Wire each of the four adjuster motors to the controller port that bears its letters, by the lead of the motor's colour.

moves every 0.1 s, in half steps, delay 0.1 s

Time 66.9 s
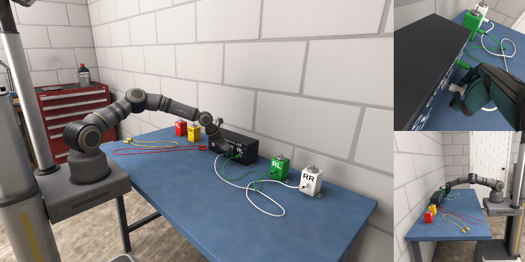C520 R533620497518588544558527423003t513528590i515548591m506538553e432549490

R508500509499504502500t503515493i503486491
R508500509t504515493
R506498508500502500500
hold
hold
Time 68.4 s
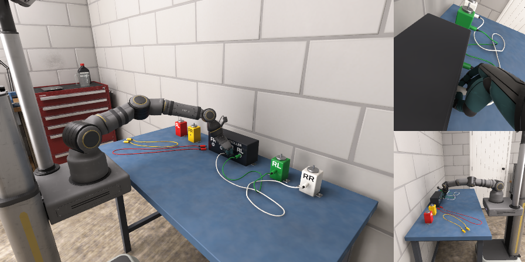C520 R535619499522590538542526413001t509530589i515548591m506538552e436557490

hold
hold
R506502508503494499500t508519489i505479486
R501502503503488497500t508517491i504482488
R498502499503484497500t507515492i503483490
R495502496503482497500t507514493i503484491
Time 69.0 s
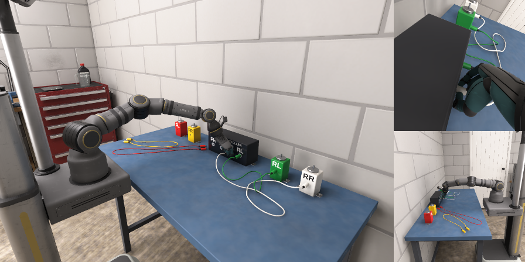C520 R534619499521589540546527415001t510529589i516548591m506538552e435555490

Rt506513494i503485492
R496502499501490498500t505513494i503486492
Rt504512494
Ri503487493
Rt503512494
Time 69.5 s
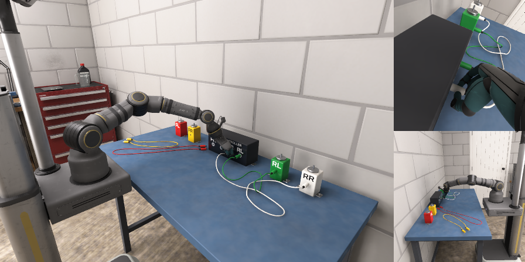C520 R534619499520589542551527418002t512528590i515548591m506538552e433552490

hold
Rt502509496i502490495
Rt501503499i501496499
R501502503t500499500i500501500
R501500503t500499500
R502498501t500498500i499501500
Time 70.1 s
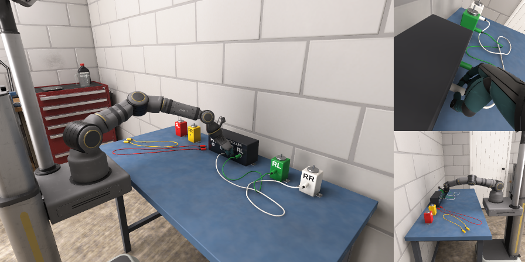C520 R534619499520589542551527418005t512527590i515550592m506538552e433553490

R499492497t500498500i499502500
R495484490t500494500i499507499m500500502
R482472477t501495500i499507499m500499505
R471464466500498500500t501498501e468458507
R458462461496492501500t502500500i500501500m500500505
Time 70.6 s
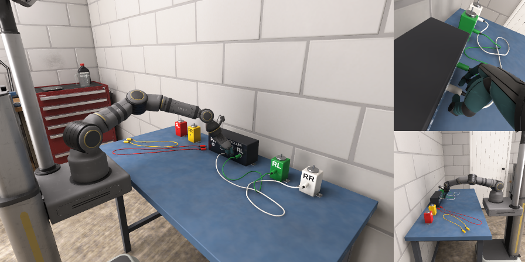C520 R532616497520589542552527419013t513521590i514557591m506537556e431549490

R452466466493482502500t501501500m499500505
R457476482486466504500t501501500
R466486500480452504500m500499503
R477494518475442505500
R484496529473436504500m500500501
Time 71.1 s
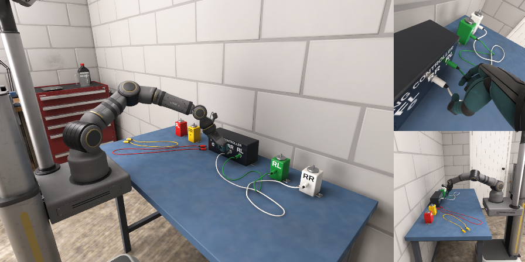C520 R524612494510592537568521430012t514522590i514556591m505536562e425540490

R487498534473432504500
R488498536473430504500
R488498536473430504500
R486498536473432504500
R488498538473432504500
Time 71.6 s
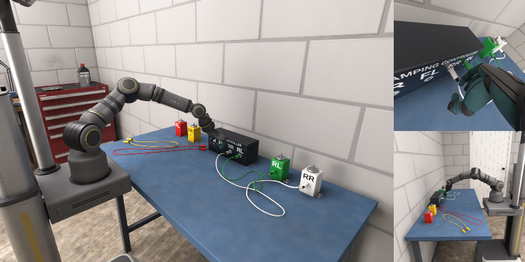C520 R521612500494598520592513463011t514523590i514556591m505537562e426537488

R488498538473432504500
R486498537473430504500
R486498537473430504500
R486498537476430503500
R486500536477432499500
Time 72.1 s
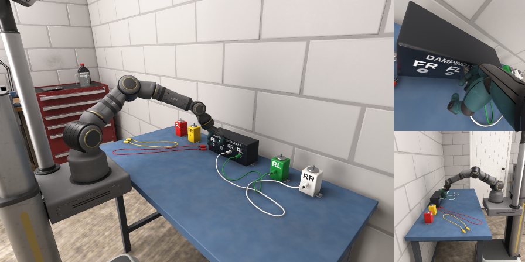C520 R518612506487599497599513506011t514523590i514556591m505537562e427535485

R486498537479432493500
R483498545483430486500
R484498550485428481500i499505501
R485498552488428477500i499508502
R485498552489426475500i498511502
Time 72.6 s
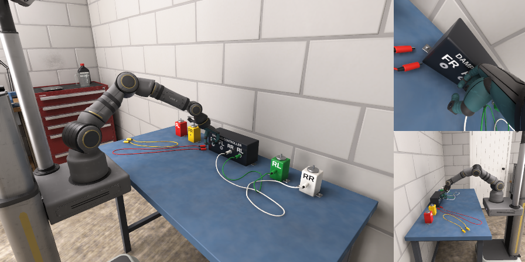C520 R515612510500599483589508546007t514523590i515548590m505537562e426530481

R487498553489426475500i498513502
R487498555489426475500i498516502
R487496555489428475500i498517502
R487496555489428475500i498519502
R487496553489430475500i497521501
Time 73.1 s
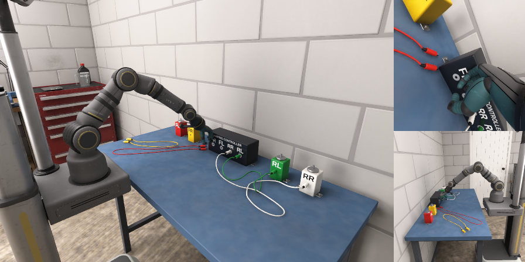C520 R511612517525595483558499581007t514523590i515548590m505537562e430524471

R488496551489430475500i497522501
R489496549492430474500i497522501
R489498547491432476500i498521500
R493506535491436476500
R490516526492446480500i500499500
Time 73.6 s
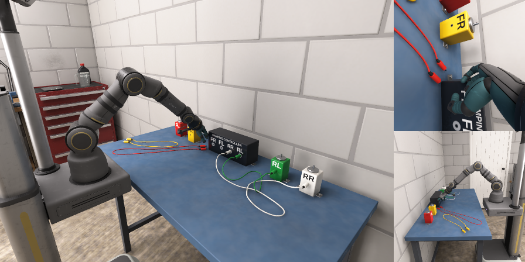C520 R509612526547588495515498599018t514523590i513571591m505536561e440525457

R489530520495456484500i501488501
R492538512497472489500i501486500
R496538507500484494500i501490500
R499528502
hold
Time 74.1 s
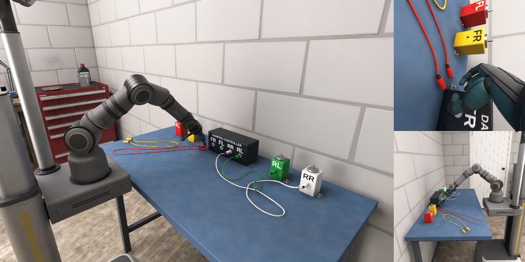C520 R508618528554584503495500600012t514523590i514557592m505537562e446532452

hold
R500502500
hold
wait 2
R492512504
R485524508
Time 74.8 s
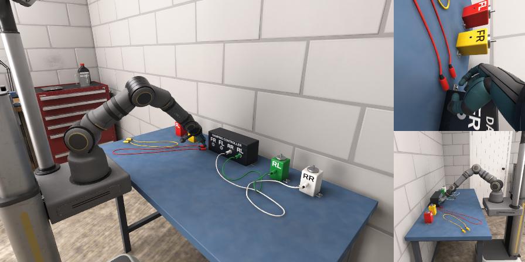C520 R508619528554584503495500600012t514523590i514557592m505537562e447533451

R482538509
R487544508
R492538506
R497528503
R500516500
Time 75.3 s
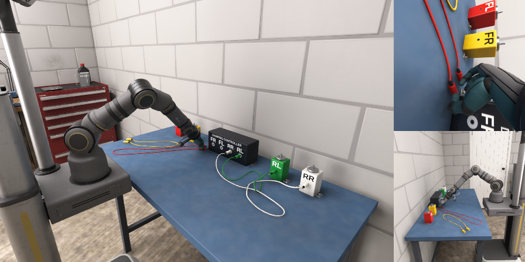C520 R505626530554584503495500600012t514523590i514557592m505537562e449536453

hold
hold
hold
R500500500
hold
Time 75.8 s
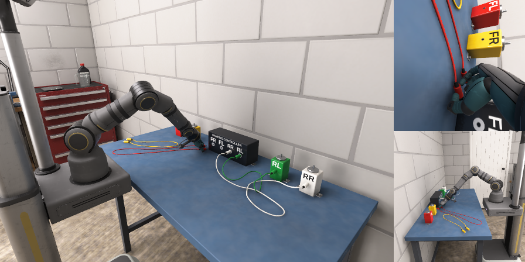C520 R505628530554584503495500600012t514523590i514557592m505537562e449537453

Ri500497500
Rt500502500i500495500
R498500499t500503500
Rt501504500i501495500
R496498501i501495500
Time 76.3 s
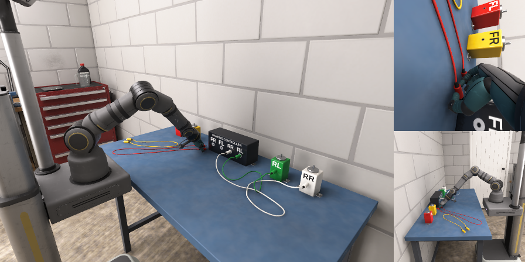C520 R505628530554584503495500600007t514525590i515552592m505537562e449537453

Rt500503500i500495500
Rt500498500i500499500
R498500499t500501499i501497498m500500499
Rt500505497i501495496m500500497
Rt500507497i501493496
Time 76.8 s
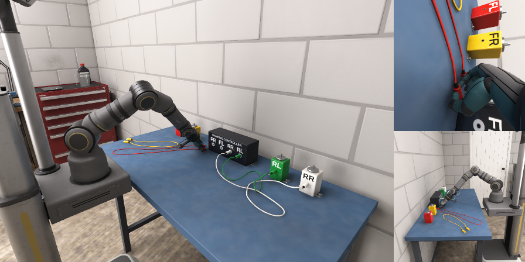C520 R505628530554584503495500600004t515526590i516549591m505537561e449536453

Ri501494497m500500497
Rt501507497i501493497m500500497
hold
R500498500t501508497i501492496m500500497
R500488500
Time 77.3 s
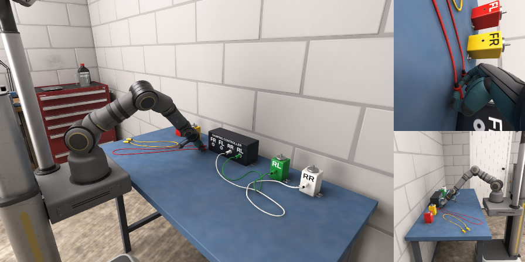C520 R505628530554584503495500600004t515527590i515549592m505537557e449536453

R501472498498498499500
R500448494498496499500m500500498
R499430483496492499500
R497428457492480498500
R494436427485466495500m500501499e481462422
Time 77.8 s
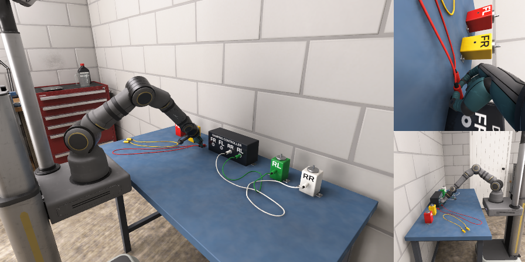C520 R504619528555584503491502600004t515527590i515549592m505537554e446531450

R493454393479450493500e487476397
R489470370476440490500e486486386
R488482355474432490500
R490488356474432490500
R500494376476438490500
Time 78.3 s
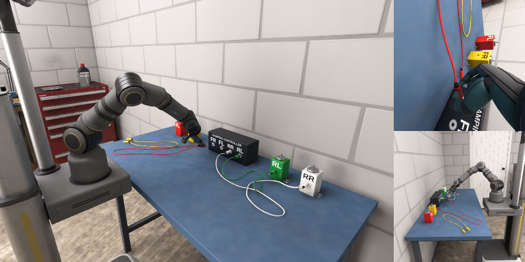C520 R503612505557581512457518588004t515527590i515549592m505538553e443528430

R511500407479450493500
R521504448485466495500
R523506480490480497500
R518506497
R511504504
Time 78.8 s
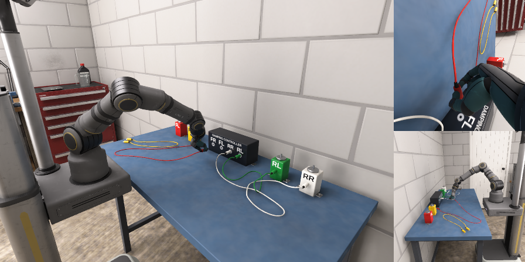C520 R505613494557581517438528574004t515527590i515549592m505538553e444530424

R506502502
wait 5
R501498503
hold
hold
hold
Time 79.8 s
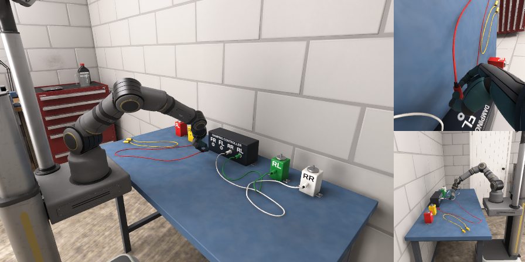C520 R506613495557581517438528573004t515527590i515549592m505538553e444531425

hold
R508502507
R518506514
R533512527499498502500
R547518538
R555522545
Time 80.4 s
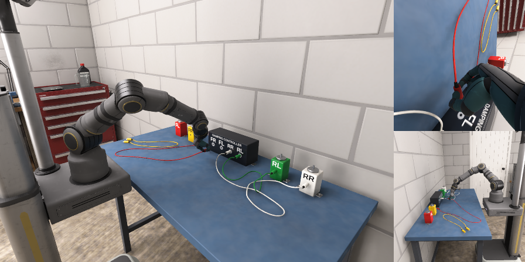C520 R509614497556581517438528573004t515527590i515549592m505538553e447534428

R558524548
R556520547
R553518544
R543512537
R533506527498500499500
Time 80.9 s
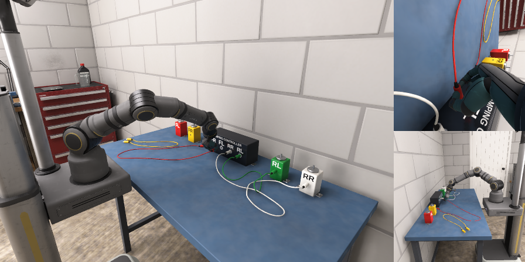C520 R520618506556581517437527573004t515527590i515549592m505538553e454544438

R523502520
R517500514
R511500510
hold
hold
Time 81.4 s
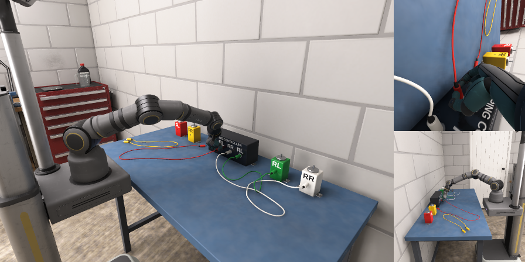C520 R524619509556581517437528572004t515527590i515549592m505538553e456547442

R505498504
hold
hold
hold
R507498504500496500500t499510496i502490495
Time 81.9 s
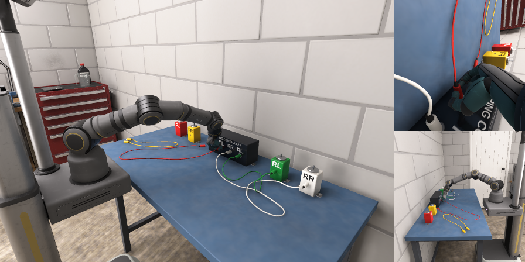C520 R524619510556581517437528572004t516527590i515549591m505538553e456547442

R511498506499492502500t501517491i504484490m500500501
R515498507499490502500t502523485i505479484
R514498509499488502500m501500500
R516498509497488501500t501523485i505478483m500500499
R516496509497488501500
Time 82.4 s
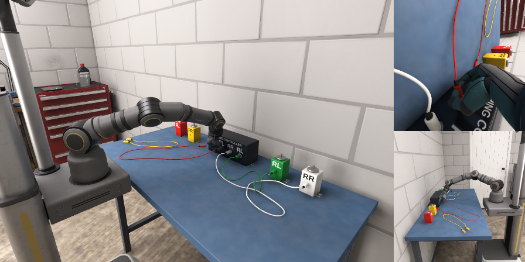C520 R525619510553582519433528569002t518529589i515549591m506538554e457551444

R518496510497490501500t499521486
R520496511499490502500
hold
hold
hold
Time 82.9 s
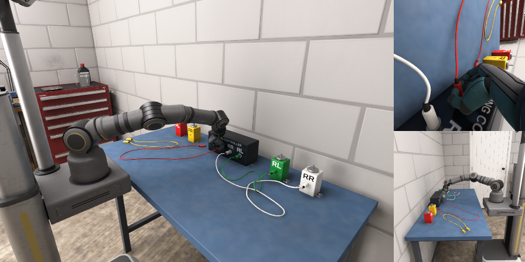C520 R526619511551583522428527563001t519530589i516549591m505538553e457555448

hold
hold
R507498504501508496500t499519488i505479485
R504498501503514497500t498516490i504481487
R498498499504518495500t498515492i504482489
R495498496504520495500t497513493i503484490
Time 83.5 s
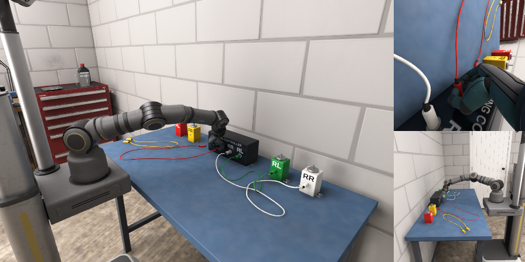C520 R526619511552583521430528566001t519529589i515549591m505538553e457553446

R495498496503516497500t498513493i503485491
Rt498512493i503485491
Rt499512494
Ri503486492
Rt500512494i502487492
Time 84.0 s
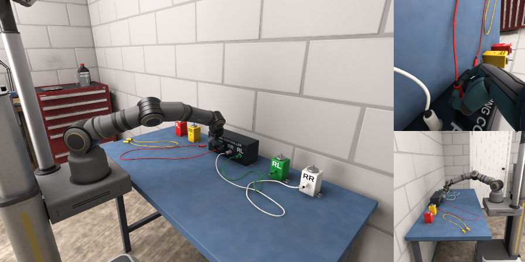C520 R525619511555582518436528572002t517528590i516549592m505538553e456549443

hold
hold
hold
Ri501487493
Rt500506497i500493497
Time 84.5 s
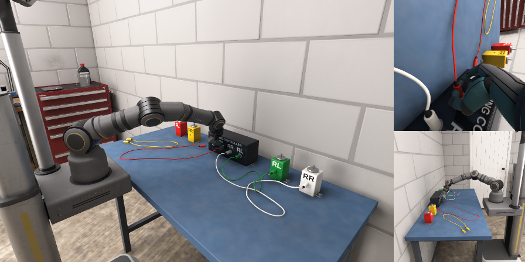C520 R525618511555582518436528572003t516528590i516549592m505538553e456549443

R500500500t500501500i500499500
R502498501t500499500i500501500
R502498501t500499500i500502500
R500494500t500498499i500502499
R494488498t500497499i500502499
R485478493t499494501i499507499m500499503
R469468484t499496501i499506500m500500505
R452464478502504501500t498499501i498504500m500500505
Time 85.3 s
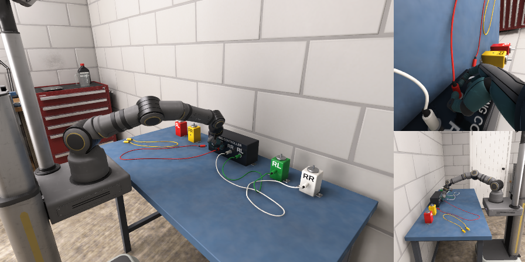C520 R524617510555582518436528572011t516522590i516555592m505537554e455546442

R437464473504510501500m500500505
R423472484510522503500m500500504
R417482503515536505500m500499504
R417490524520548509500
R418496539524558510500
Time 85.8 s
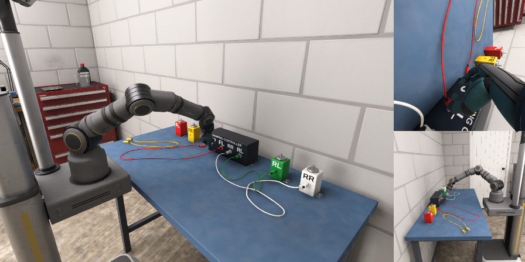C520 R512611508556581515445523580012t514522591i514557592m505537561e447532433

R420498548524562510500
R422500553527564509500
R437500559525558508500
R463502570521550507500
R500504584515536505500
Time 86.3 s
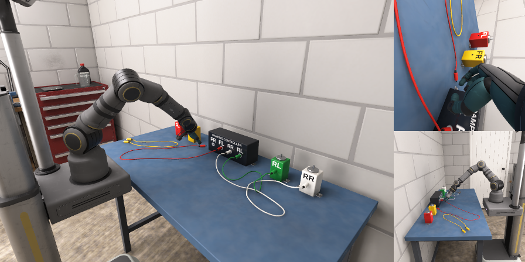C520 R497611517556583506480506598012t514522591i514557592m505536562e440523440

R540506599510524503500
R560516601
R563530592
R549540568
R533544540
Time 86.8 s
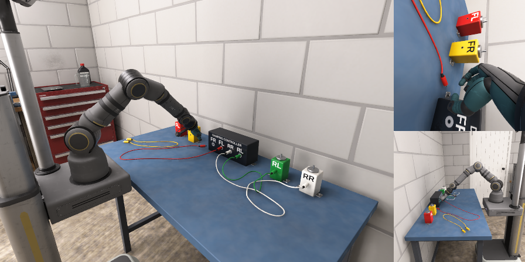C520 R504614535554584503494500600012t514522591i514557592m505536562e443530458

R517536518
hold
hold
hold
hold
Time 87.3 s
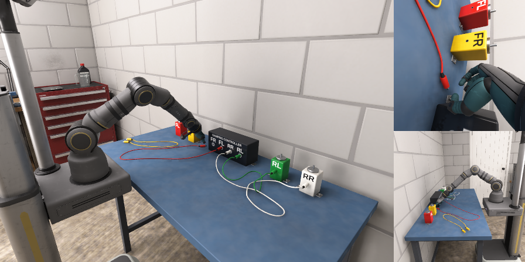C520 R507619538555584503494500600012t514522591i514557592m505536562e445534460

R500500500
hold
R497506503
R488518511502502501500
R484530516502504501500
R484542516
R490542511500504500500
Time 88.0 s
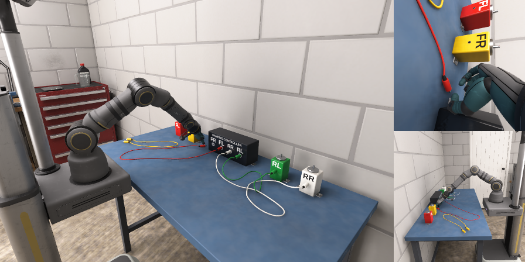C520 R506622540555584503495500600012t514522591i514557592m505536562e446536462

R496536507
R499524502
hold
hold
hold
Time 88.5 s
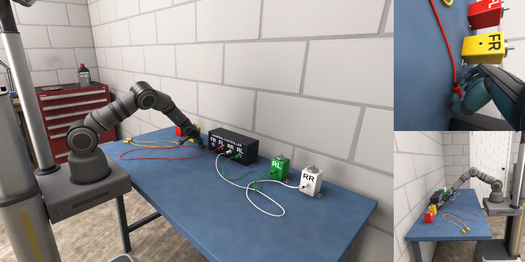C520 R505628541555584502496500600012t514522591i514557592m505536562e447539464

hold
R498500499t500502500i500497500
Rt500505500i500495500
hold
R496500499i501495500
Ri501495500
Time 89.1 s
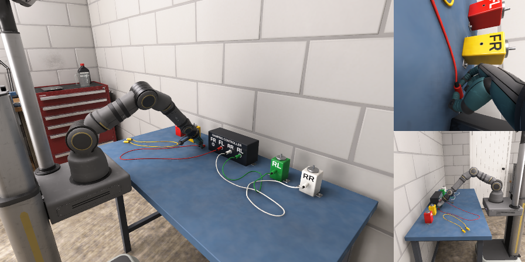C520 R505628541555584502496500600005t514527591i515552592m505536562e447538464

R496500499i501495500
Rt500498499i500498499
R498500499t501502497i501497497m500500498
Rt501506496i501495496m500500497
Rt501506497i501496498
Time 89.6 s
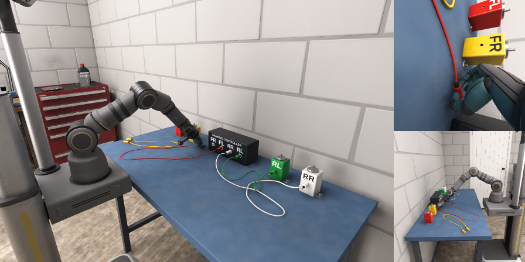C520 R504628541555584502496500600004t515527590i516549591m505536561e447538464

Rt500503499i500497500m500500497
Rt500502500i500498500m500500497
hold
R500490500m500500497
R500476500t500503499i500496499
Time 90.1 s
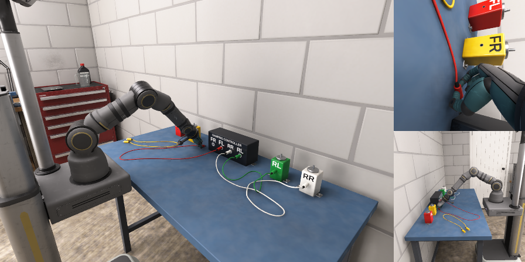C520 R504628541555584502496500600004t515527590i515549592m505536557e447538464

R496452501
R489434501
R463426505
R434430510
R396444517
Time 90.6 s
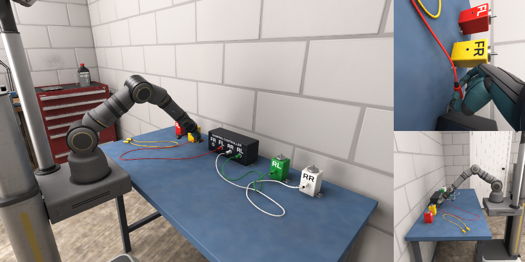C520 R500617542555584502496500600004t514527590i515549592m505536555e440529464

R367460522
R348472527499496502500
R345480530499490502500t501504499i501496498m500501500
R352486534499476502500m500501499
R364494543500462500500
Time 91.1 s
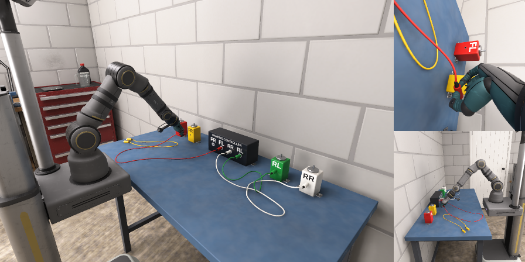C520 R473611547554584505492500600004t515527590i515549592m505537555e424518467

R375498550500446500500
R384502555500436500500
R391502559499432502500
R399502560501432503500
R424502560502442501500t501505498i501495497
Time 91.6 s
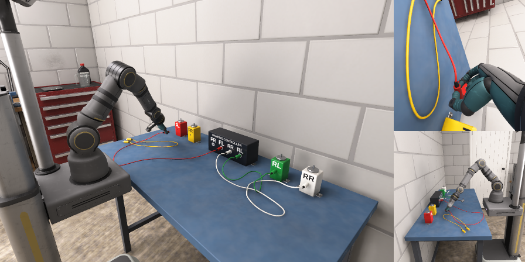C520 R450612558548584524454501589004t515527590i515549592m505537554e430521465

R453504556502452501500t501506498i501494497m500500499
R483506547502468501500i501493496
R501508536t500504499i500496498
R508506521t500503499
Rm500500501
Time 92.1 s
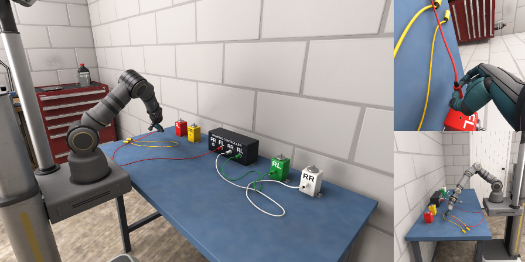C520 R444613567542584535436500577004t515527591i515549592m505537553e438529467

hold
hold
hold
R510502507
R520506515
R535512528500498500500e510528522
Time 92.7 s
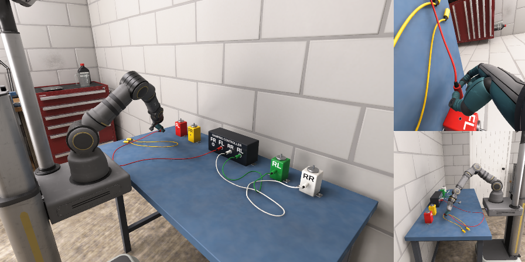C520 R445613568542584535436500577004t515527591i515549592m505537554e439530468

R548516539
R557518546500496500500
R560520549
R561520547t500504498
R555516543t500505498i501495497
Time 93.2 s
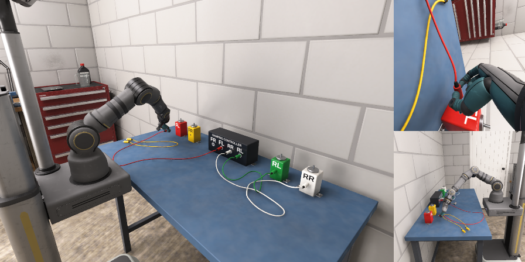C520 R454616576541584536435500576004t515527591i515549592m505537554e441539474

R545510536t500506498i501494497m500500499
R534506526i501493496
R522502517i501494497
R515500511t500505498i501495497m500501499
R510498507t501503499i501496498
